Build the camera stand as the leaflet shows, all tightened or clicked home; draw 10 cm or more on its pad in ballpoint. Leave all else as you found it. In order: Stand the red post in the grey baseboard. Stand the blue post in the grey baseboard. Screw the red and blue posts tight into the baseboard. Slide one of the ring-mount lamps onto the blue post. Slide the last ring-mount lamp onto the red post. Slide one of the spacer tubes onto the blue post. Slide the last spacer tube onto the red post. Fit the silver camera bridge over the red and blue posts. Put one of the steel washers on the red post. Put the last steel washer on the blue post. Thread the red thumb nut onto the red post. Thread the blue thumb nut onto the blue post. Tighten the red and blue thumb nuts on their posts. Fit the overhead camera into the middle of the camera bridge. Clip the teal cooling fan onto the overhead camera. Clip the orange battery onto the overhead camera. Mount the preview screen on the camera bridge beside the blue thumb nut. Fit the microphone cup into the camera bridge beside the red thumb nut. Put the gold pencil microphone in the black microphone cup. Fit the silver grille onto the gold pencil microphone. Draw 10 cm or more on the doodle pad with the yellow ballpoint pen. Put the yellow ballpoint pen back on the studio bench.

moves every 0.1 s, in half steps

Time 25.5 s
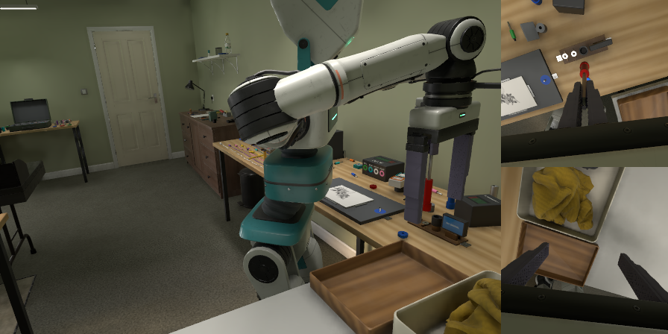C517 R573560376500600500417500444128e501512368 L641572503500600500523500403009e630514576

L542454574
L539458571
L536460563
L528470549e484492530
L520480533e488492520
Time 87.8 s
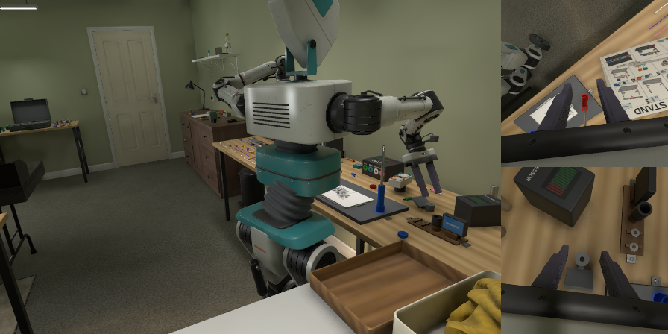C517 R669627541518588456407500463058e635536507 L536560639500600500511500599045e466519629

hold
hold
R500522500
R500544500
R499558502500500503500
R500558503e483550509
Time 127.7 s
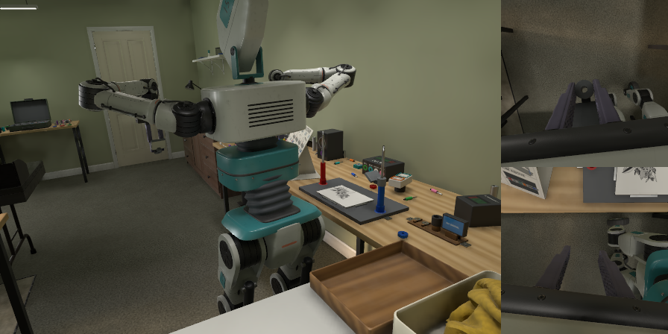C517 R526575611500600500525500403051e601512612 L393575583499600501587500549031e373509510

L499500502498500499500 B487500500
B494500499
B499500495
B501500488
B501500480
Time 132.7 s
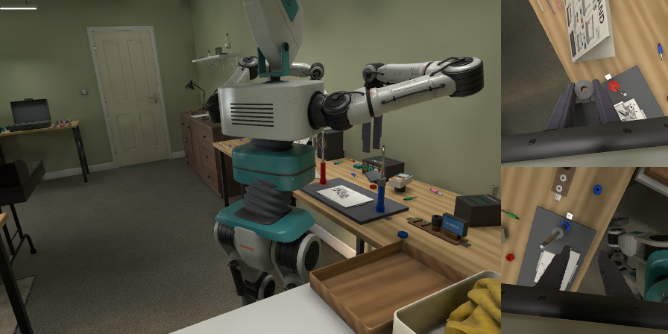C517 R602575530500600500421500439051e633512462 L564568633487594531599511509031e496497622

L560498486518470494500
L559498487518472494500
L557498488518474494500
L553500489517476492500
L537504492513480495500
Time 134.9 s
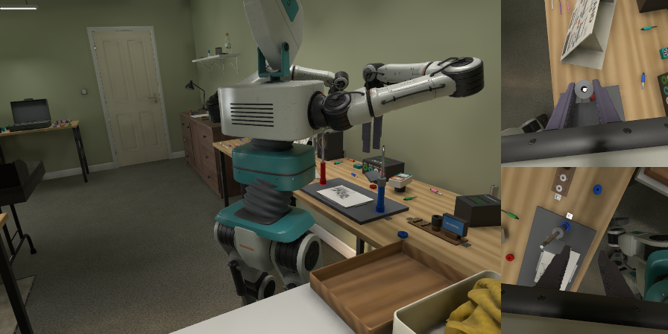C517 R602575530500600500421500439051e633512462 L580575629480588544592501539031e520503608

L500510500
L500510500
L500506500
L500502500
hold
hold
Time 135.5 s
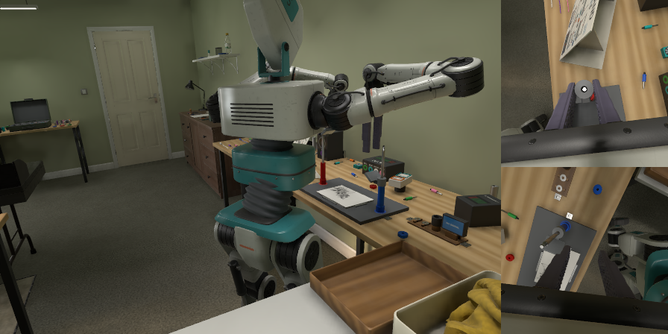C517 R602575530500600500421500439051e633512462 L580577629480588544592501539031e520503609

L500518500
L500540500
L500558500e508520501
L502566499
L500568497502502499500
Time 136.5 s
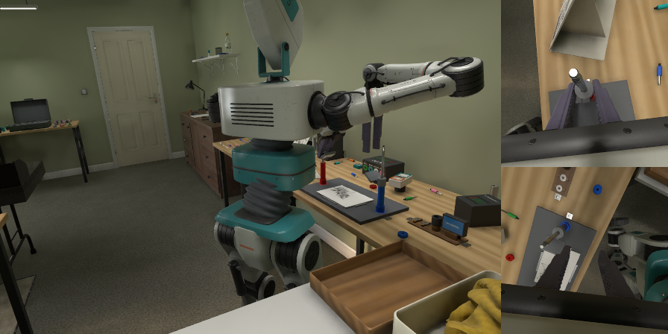C517 R602575530500600500421500439051e633512462 L580605629481587545592500539031e524518610

L500530497
L500520497
hold
L500502497
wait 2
L500500497500500500521
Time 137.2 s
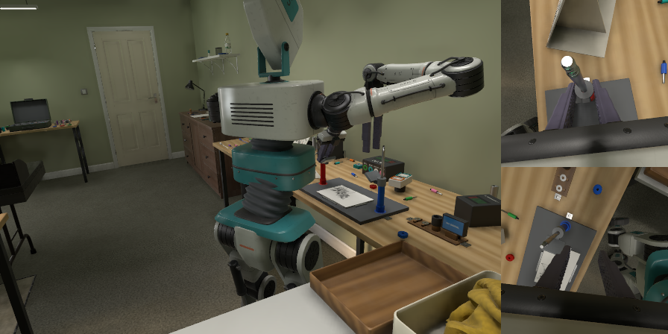C517 R602575530500600500421500439051e633512462 L580611629481587545592500539031e525521610

hold
hold
L502498499
hold
hold
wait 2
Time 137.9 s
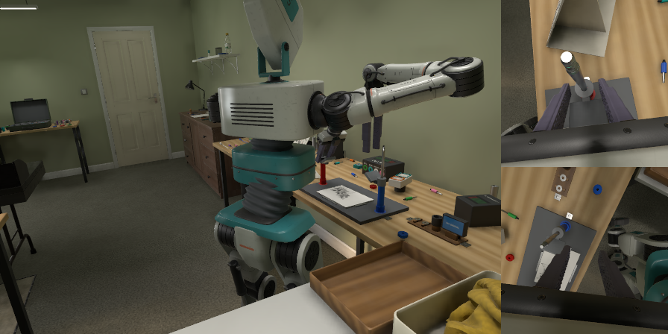C517 R602575530500600500421500439051e633512462 L580611629481587545592500538052e525521609

R518506494500496497500 L505482491
R543512487498492494500 L508466478
R567520478498488491500 L508456468498500501500
R583526473499486488500 L502454463497500500500
R593528470497484487500 L478456456496500498500
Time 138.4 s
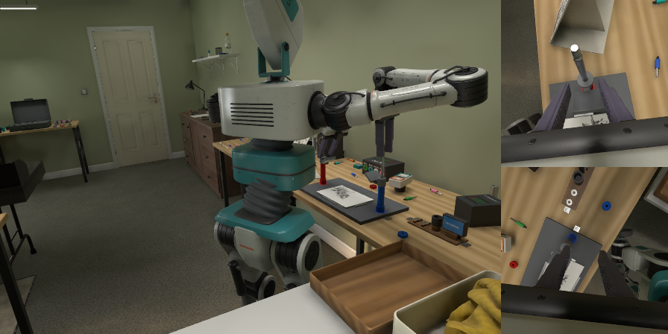C517 R613578527505600499425503433051e632519454 L581604624481588544592500538052e525516608

R596530470496482485500 L452462451493500498500
R599530474496482485500 L431466457490500497500
R600528478496482485500 L421466468488498497500
R600528482495482484500 L416466490488498497500
R601530490495482484500 L411466509488498497500e407460547
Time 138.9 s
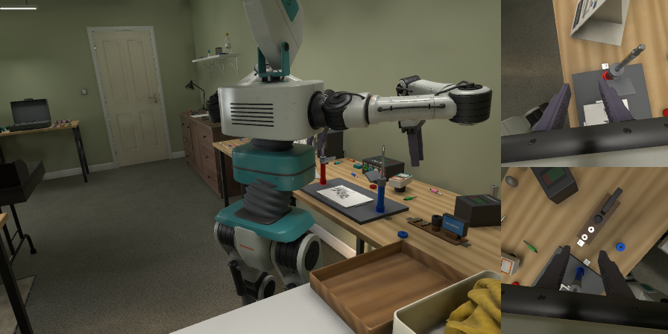C517 R643587519518598497440509421051e628527446 L563592613485592537592499538052e510503618

R602530497495482484500 L408466519488500497500e395464544
R602530504493482485500 L408466522488500497500e390474541
R603530505493482485500 L407466524488498497500e385482534
R605530507493484485500 L409466526488498497500
R603530508493484485500 L407464524488500497500
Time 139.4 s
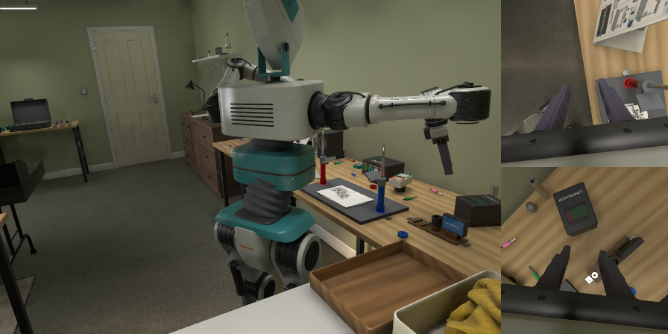C517 R670596519531595495454510412051e630527449 L539583619490596527592499538052e479496628

R601528509493482485500 L407464524489500499500
R601528512493482485500 L407464524489498499500
R602528517493482485500 L409464523488498497500
R600528524493484485500 L407466524488500497500
R596528532492484483500 L409466526490500497500e386532475
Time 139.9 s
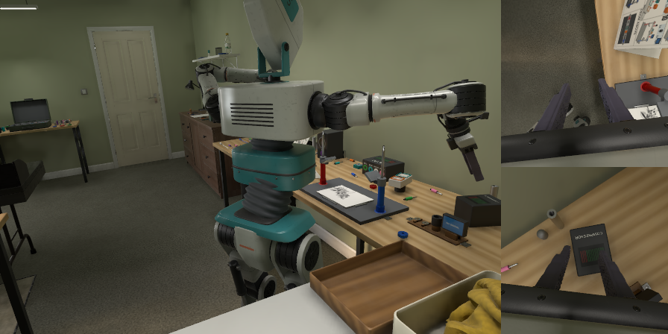C517 R695603521542591494469508405051e635526461 L516574625494598517592499539052e444502628

R595526540490484485500e519498576 L409464526490500497500
R593526547492484486500e517502586 L411464529489500499500
R588524551492484486500e512510590 L421468539489500499500
R583522547492484486500 L431470549489498499500
R564518539494488489500 L444472559489498499500
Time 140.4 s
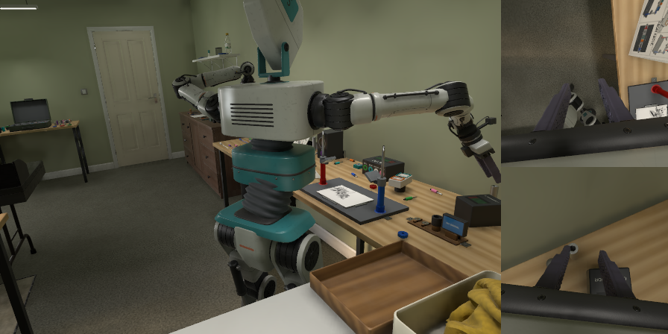C517 R722611532555584493485501401051e639528484 L492563635498600506592499538052e421514620

R542512528497492492500 L457478565489500499500
R521506517 L472486555492500499500
R506502508 L484490541
L493494523500500500500
hold
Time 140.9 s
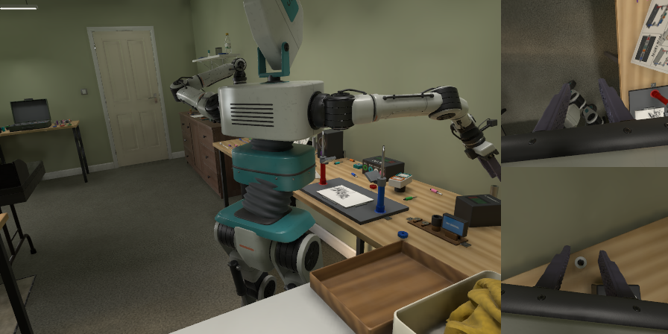C517 R728613536557582493488500401051e639531491 L485559647500600499592500538052e419516619

hold
hold
R501516502
R501532502499500498500
R502548503
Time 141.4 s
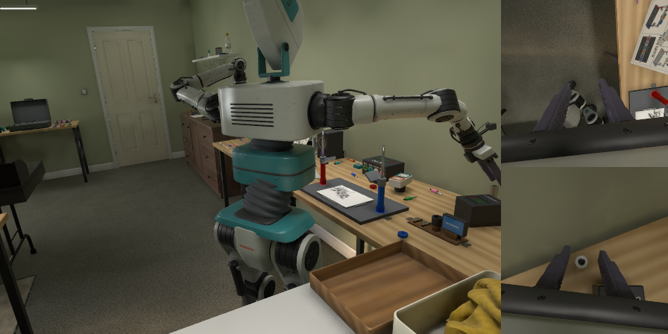C517 R728618536558581493488500401051e639533492 L485559647500600500592500538052e419516619

R502554506
R500550503
R500540503
R501530502
R500524500
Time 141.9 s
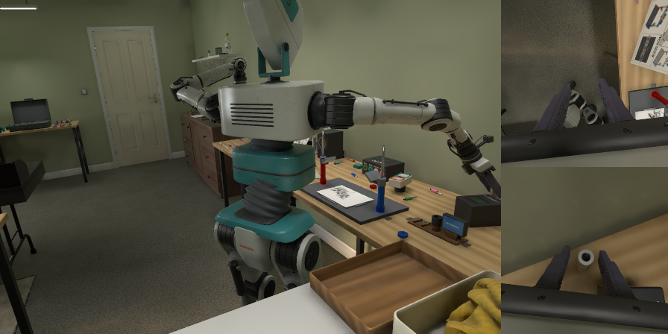C517 R728629537558581493488500401051e638541498 L485559647500600500592500538052e419516619

hold
R500504500
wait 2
R500500500500500500460
R500500500500500500460
R500500500500500500460
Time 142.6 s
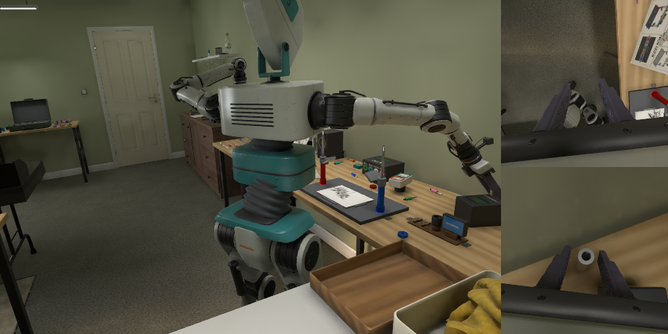C517 R728630537558581493488500401039e638542498 L485559647500600500592500538052e419516619

R500500500500500500460
R500500500500500500472
hold
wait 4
R500478500
R497456500
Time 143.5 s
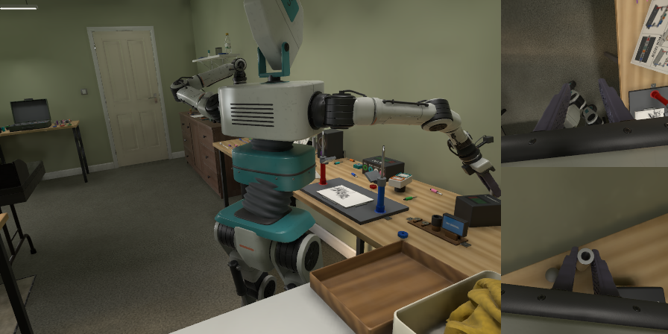C517 R728627537558581493488500401024e638541497 L485559647500600500592500538052e419516619

R487434500500502500500
R474422500500504500500
R464410500500506500500
R459406499500508503500
R454404500500508503500e497448464
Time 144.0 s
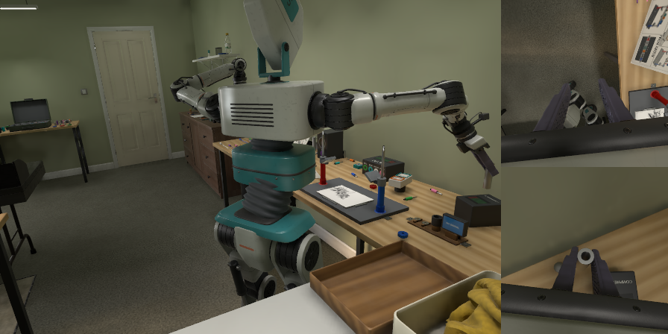C517 R721607537558581491484500401024e639527486 L485559647500600500592500538052e419516619

R454404500500508500500e494448467
R454404500500508500500
R454402500498508501500
R454402500498508501500
R454404503500506503500
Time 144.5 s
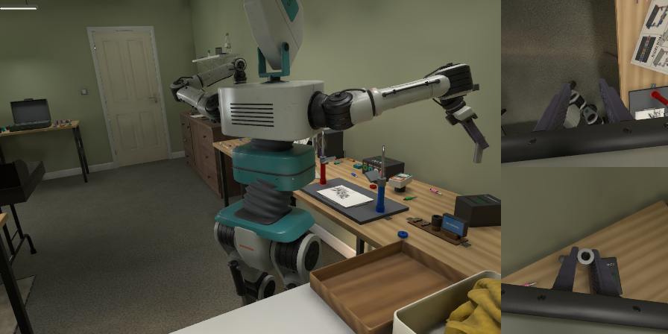C517 R707578537557581487477500403024e637516478 L485559647500600500592500538052e419516619

R453406501500508503500
R450408501500508500500
R441422503500508500500
R433438502498508501500
R420456502498508501500e490472497
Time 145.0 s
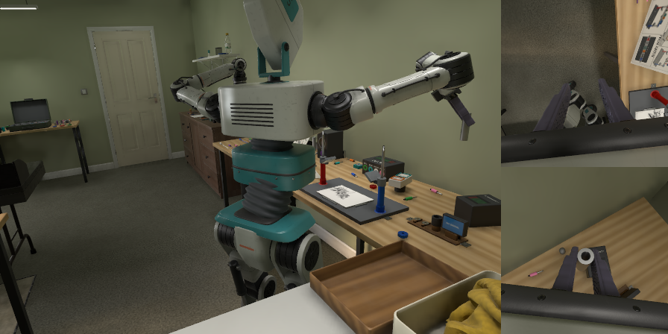C517 R691557537555582483471500404024e635508476 L485559647500600500592500538052e419516619

R408474503500506500500
R401488504500506500500
R396498503498508501500
R391500504500508503500
R391500504500508503500e493476521
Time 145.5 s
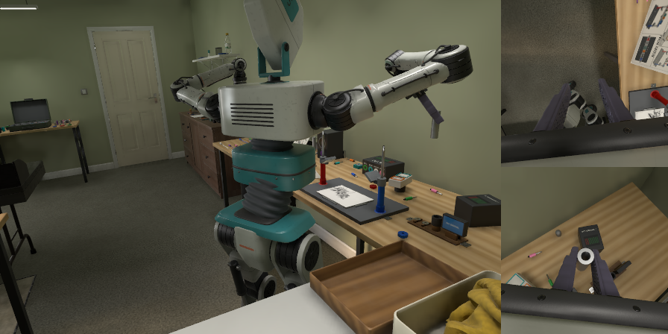C517 R663554538555581480465500406024e634504476 L485559647500600500592500538052e419516619

R391500504498508501500e485458527
R391502504498508501500e477446533
R390502505500508503500e474446538
R391502504500508503500e469444542
R394502504500508503500e465444546
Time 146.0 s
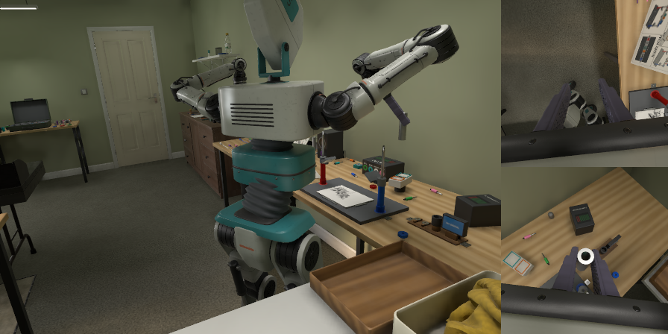C517 R634554538554581476459500409024e628490485 L485559647500600500592500538052e419516619

R403502502500508500500e469456547
R428510503e480476539
R460516504500504503500e490490526
R482512504
hold
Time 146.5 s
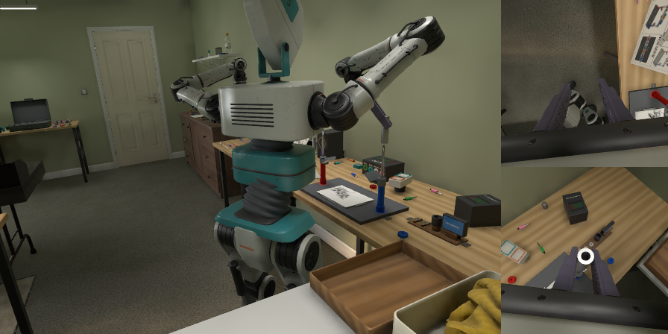C517 R621556539552581473455500411024e622484494 L485559647500600500592500538052e419516619

hold
R500500500
hold
R498504501
R497508502
R497510502
R500510503
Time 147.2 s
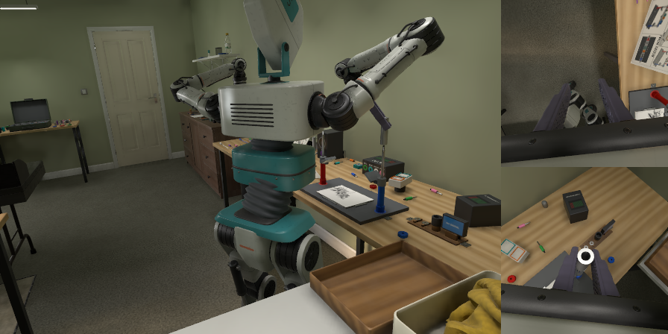C517 R621558539552581474455500411024e623484495 L485559647500600500592500538052e419516619

R500510503
R498510501
R499510498
R499510498
R500510500
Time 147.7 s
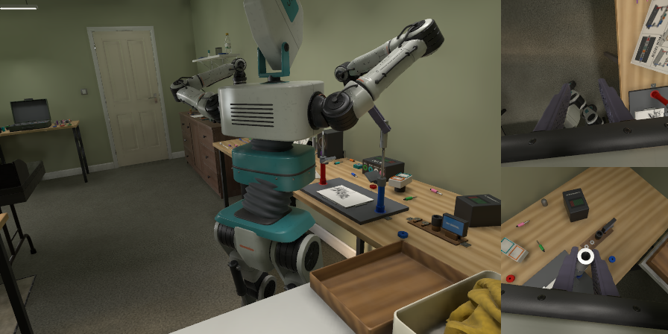C517 R620561539552581474455500411024e623485496 L485559647500600500592500538052e419516619

R500510500
R500510500
R500510500
R500508500
R500508500
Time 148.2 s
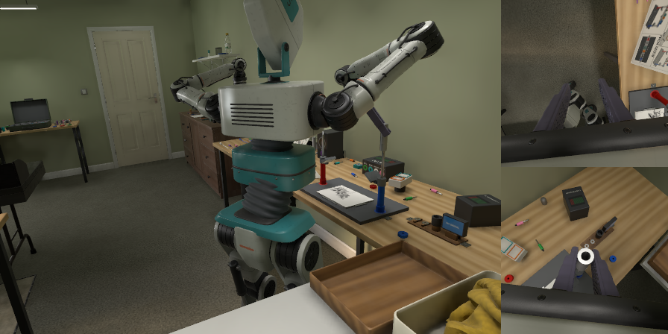C517 R621563539552581474455500411024e624486497 L485559647500600500592500538052e419516619

hold
hold
hold
R498520501
R498540501
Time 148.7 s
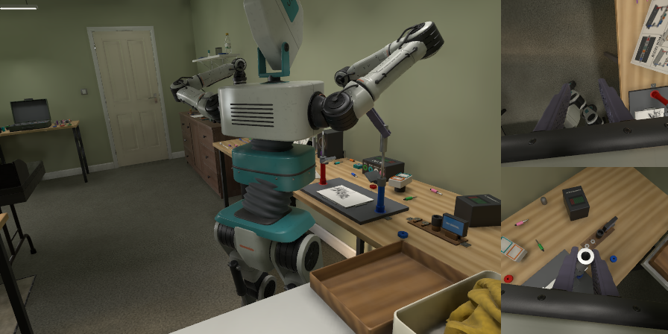C517 R621566539552581474455500411024e624487498 L485559647500600500592500538052e419516619

R498556501
R497564500501500502500e510522523
R497570500e510524525
R498568501e509528528
R498558501e508526524
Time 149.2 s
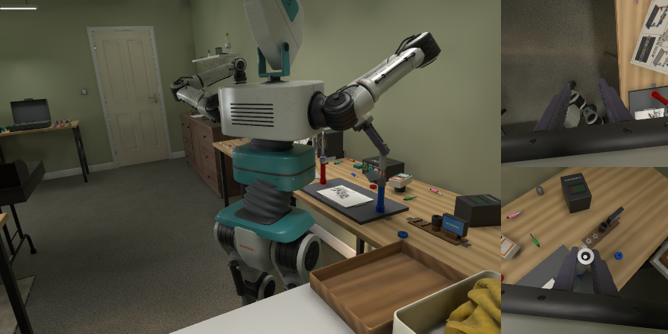C517 R621583539552581473455500411024e627494505 L485559647500600500592500538052e419516619

R497544500e507518515
R497528500
R498518501
R498508501
hold
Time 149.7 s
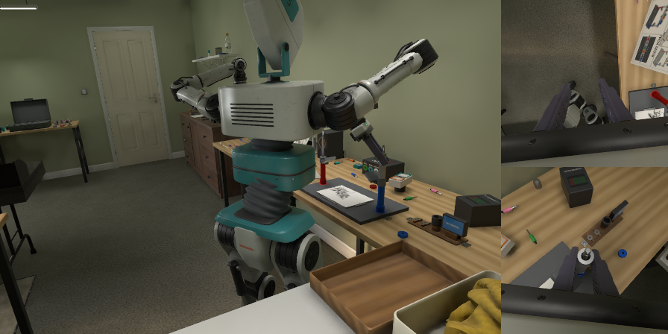C517 R621591539552581474455500411024e628497509 L485559647500600500592500538052e419516619

hold
R498500501501500502521
hold
hold
hold
hold
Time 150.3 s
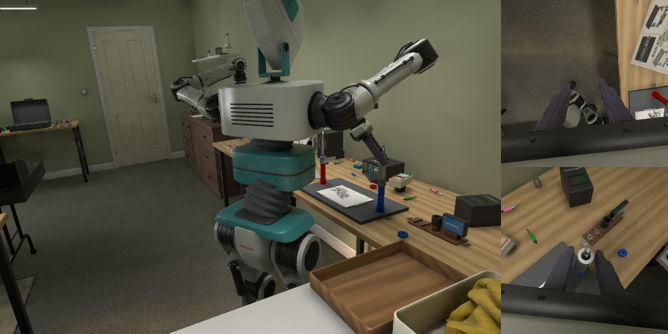C517 R620591539552581474455500411045e628497508 L485559647500600500592500538052e419516619

hold
hold
hold
R491486505
R482470509
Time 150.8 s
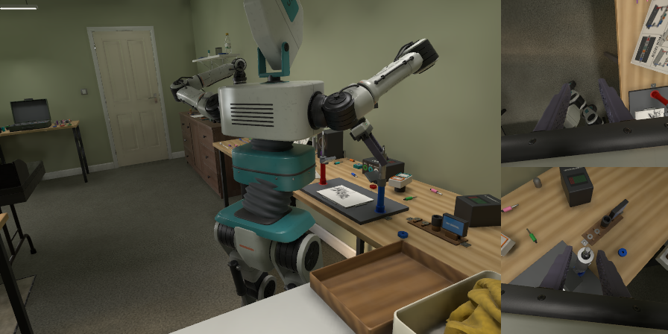C517 R620591540552582474455500411045e627497508 L485559647500600500592500538052e419516619

R476458511
R474452513
R479444509
R488440504
R494450502
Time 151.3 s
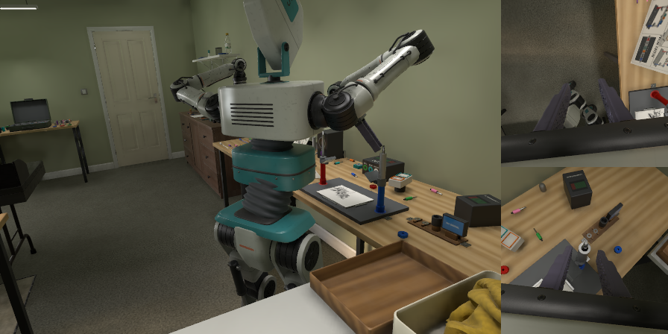C517 R614576542552582474455500411045e624490508 L485559647500600500592500538052e419516619

R498464501
R501480502
hold
hold
hold
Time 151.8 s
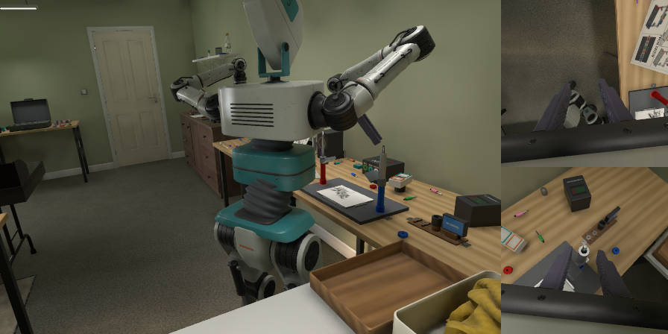C517 R614571543552582474455500411045e623488506 L485559647500600500592500538052e419516619

B500500502
B500500508
B500500517
B500500526
B500500535
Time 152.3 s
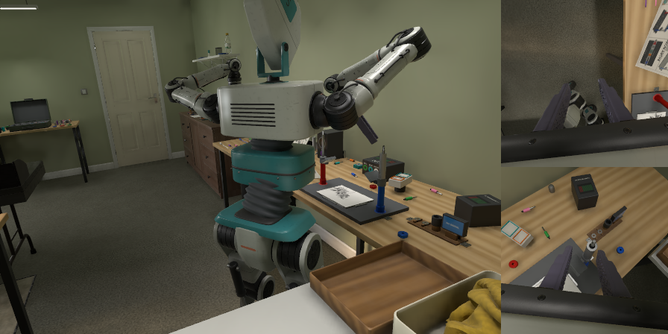C517 R612571548553582476459500409045e623488511 L478559646500600500590500543052e414516615

L497500500 B500500543
B500500550
R498500501 B500500557
B500500563
B500500569
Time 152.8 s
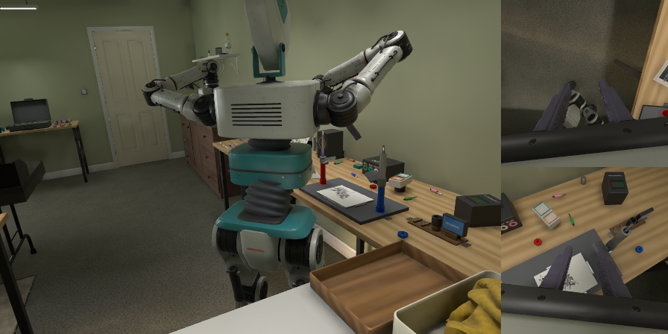C517 R602571571557582489481500402045e621488535 L449559636500600500578500562052e396516594

B500500573
B500500576
L499500498 B500500578
B500500580
B500500581
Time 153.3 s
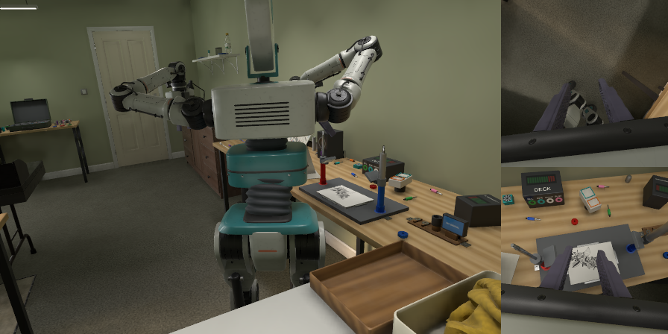C517 R580571596558581506511500401045e609488567 L415559613500600500557500582052e377516558

B500500581
B500500579
B500500576
B500500572
B500500568
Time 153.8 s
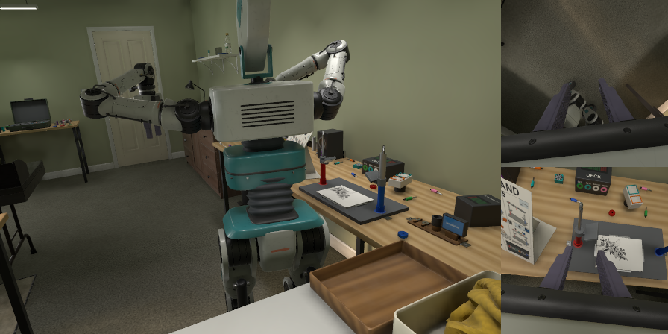C517 R553571614553581523539500408045e589488595 L390559582500600500530500595052e369516518

B500500563
B500500557
L499500502 B500500550
B500500542
B500500534
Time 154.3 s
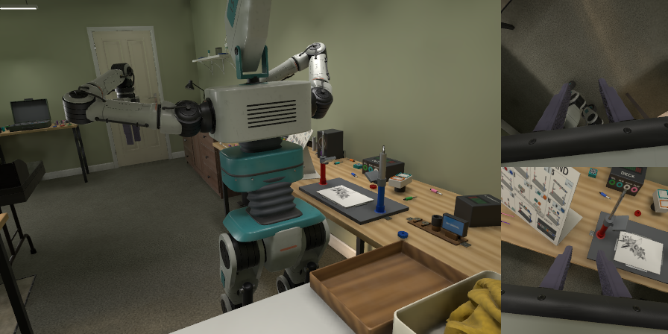C517 R532571621548581533556500417045e570488610 L378559559500600500511500599052e371516490

B500500526
R502500501 L502500501 B500500517
L501500503 B500500508
R502500501 B502500502
B508500499
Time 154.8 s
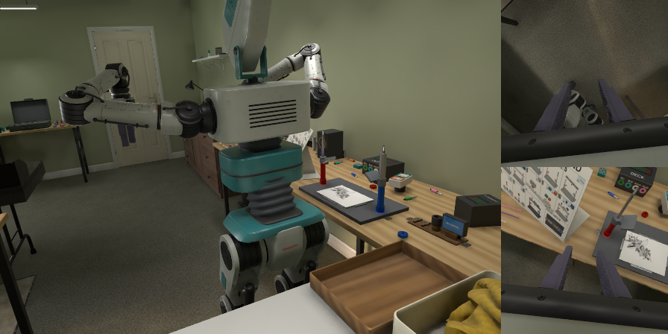C517 R527571623546581535560500420045e564488614 L376559554500600500507500600052e372516482

R500500500 B516500499
B524500500
B531500500
B537500500
B543500500
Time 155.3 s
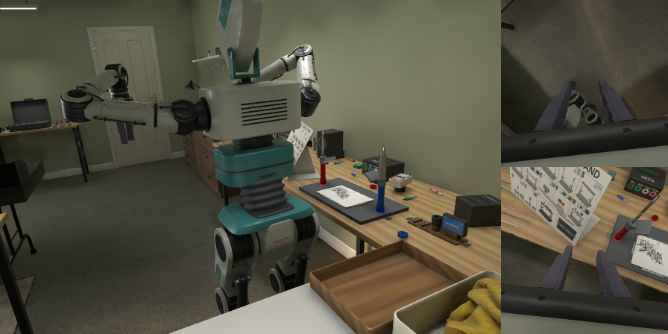C517 R521571637546582535560500420045e559488627 L369559568500600500507500600052e366516495

B549500500
B554500500
B559500500
B563500499
B566500499
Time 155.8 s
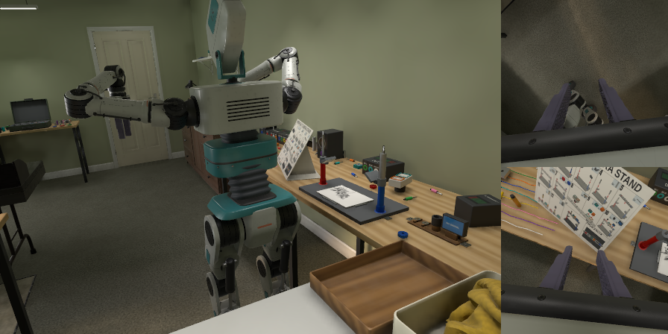C517 R509571662546582535560500420045e546488654 L357559594500600500507500600052e353516523

B568500500
B569500500
B570500499
B571500499
B571500500
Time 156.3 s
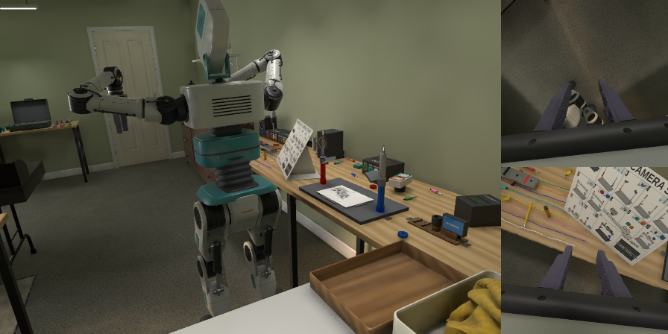C517 R491571701547582534559500420045e529488689 L339559633500600500507500600052e336516558

B569500500
B566500500
B563500499
B559500499
B555500500
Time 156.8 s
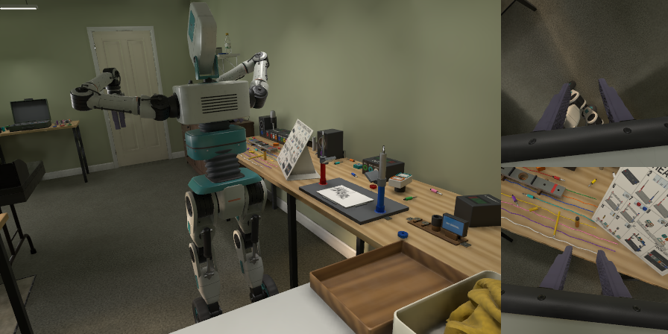C517 R476571733547582534559500419045e514488721 L324560665500600500508500600052e321516591

B550500500
B545500500
B539500500
B532500500
B524500499
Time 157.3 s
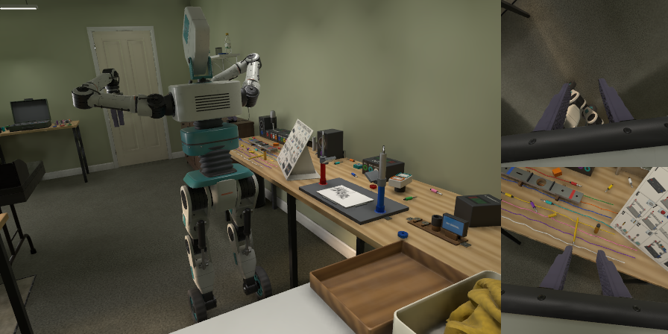C517 R467571753547582534559500419045e504488743 L315560685500600499508500600052e311516612

B517500499
B510500500
B505500499
B504500493
B507500482
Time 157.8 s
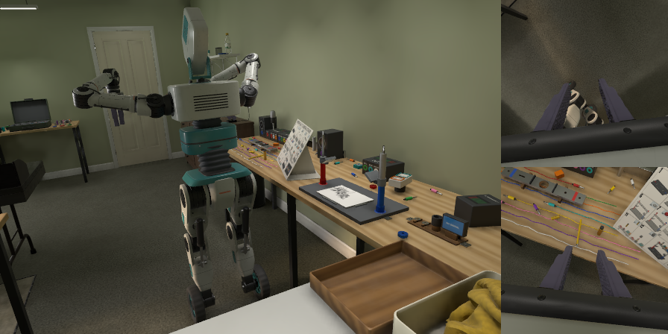C517 R466571756547581534558500418045e503488747 L314559690500600500509500600052e308516619

B513499471
R501502503 L502500505 B518499460
B523499451
R502500501 L501500503 B526499442
B529498435
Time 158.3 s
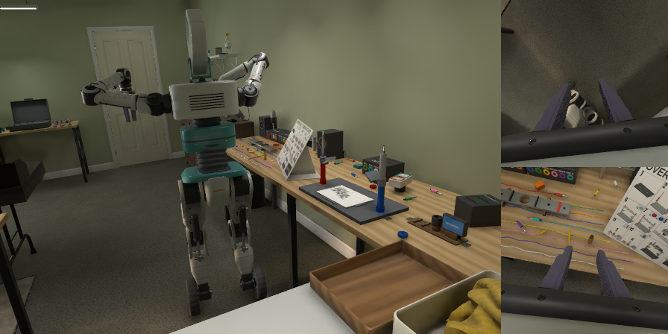C517 R480571760552581526545500411045e515488746 L319559720500600500524500597052e302515651

B531498429
B533498426
R502500500 B534498423
B534498423
B534497424
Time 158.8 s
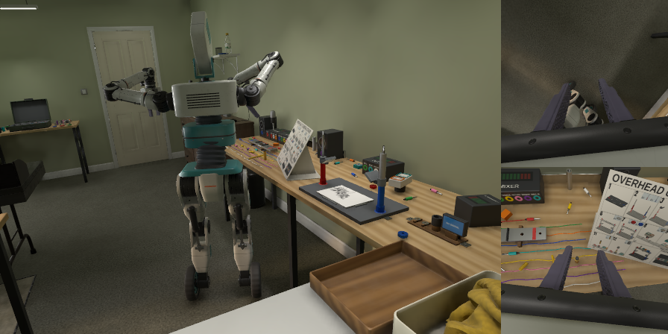C517 R508571763557582509515500401045e535488739 L342559774500600499553501585052e304515708

B533497426
B531498430
B528499436
R498500498 B524499444
B521499452
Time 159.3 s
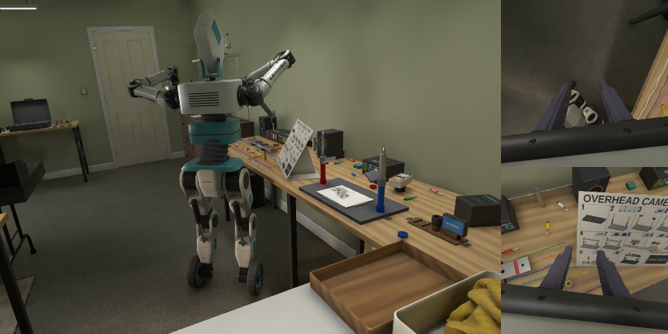C517 R530571758558582494490500400045e551488728 L372560810500600499572501569052e319515757

B517499462
B512499472
R498498501 L497500499 B507500483
R498498501 L497500497
hold
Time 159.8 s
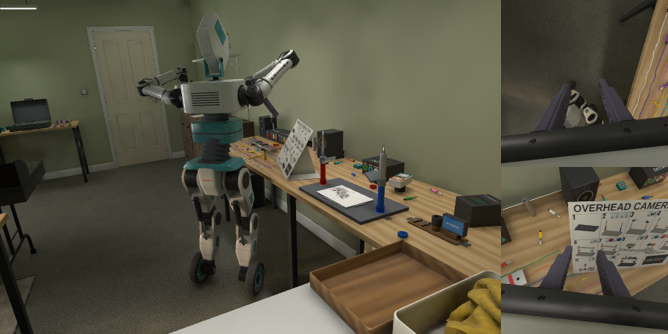C517 R536571756557582490483500402045e555488723 L382560819500600499577501563052e328516773

L497500499
hold
hold
hold
R503500501500500500506
R515506511501498502500
